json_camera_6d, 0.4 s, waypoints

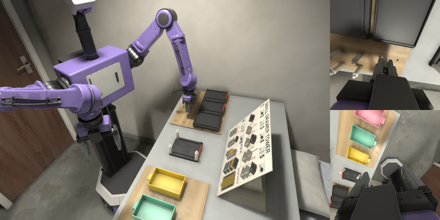R -210 132 655, 7 78 62, -97 20 -15, 94. L 147 -4 1199, 7 78 62, -37 59 -72, 16. Base. Camera 821, -7 -78 -62
{"right": {"position": [-0.210, 0.132, 0.655], "rotation": [0.239, 0.587, -0.773, -0.969, 0.200, -0.147], "gripper": 0.094}, "left": {"position": [0.147, -0.004, 1.199], "rotation": [0.927, 0.175, -0.331, -0.368, 0.594, -0.715], "gripper": 0.016}, "base": [0.000, 0.000, 0.000]}

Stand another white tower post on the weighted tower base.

{"right": {"position": [-0.210, 0.133, 0.654], "rotation": [0.239, 0.588, -0.773, -0.969, 0.200, -0.147], "gripper": 0.094}, "left": {"position": [0.182, 0.087, 1.053], "rotation": [0.927, 0.178, -0.330, -0.369, 0.594, -0.715], "gripper": 0.000}, "base": [0.000, 0.000, 0.000]}
